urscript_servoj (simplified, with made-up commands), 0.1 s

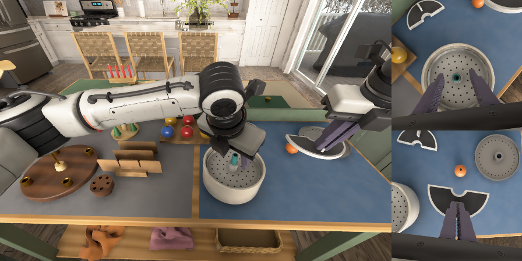R joints 81 64 -57 117 -97 107 60, 446 -322 154, 27 -6 -96, -20 -98 1, 5. L joints 88 7 -79 99 72 -85 -131, 447 -107 100, 30 -27 -92, -67 -75 1, 56. Torso joints 324. Base. Head 0 40. Camera 155 0 442, 77 0 -64, 0 -100 0
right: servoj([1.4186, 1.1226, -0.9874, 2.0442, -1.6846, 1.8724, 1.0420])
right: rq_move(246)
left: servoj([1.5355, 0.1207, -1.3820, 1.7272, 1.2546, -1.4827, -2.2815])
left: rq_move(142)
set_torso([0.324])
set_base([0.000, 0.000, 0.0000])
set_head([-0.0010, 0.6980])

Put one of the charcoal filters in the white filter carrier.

right: servoj([1.4224, 1.1051, -0.9913, 2.0525, -1.6849, 1.8787, 1.0663])
right: rq_move(255)
left: servoj([1.5721, 0.1133, -1.3468, 1.7118, 1.2953, -1.5156, -2.2925])
set_base([0.000, 0.000, 0.0002])
set_head([-0.0037, 0.6981])
